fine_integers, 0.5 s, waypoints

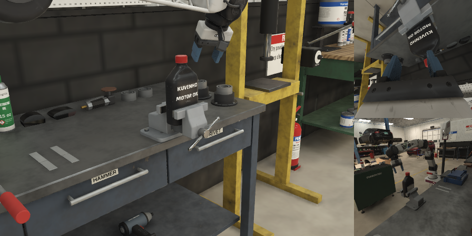R 1117 259 294, 5 45 -89, -92 37 13, 60. Camera 328 -473 460, 64 70 -32, 74 -68 -2
111738,25930,29371,-15265,23454,5089,5988

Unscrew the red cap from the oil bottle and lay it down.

110143,33838,33318,-15836,27158,-62,5988
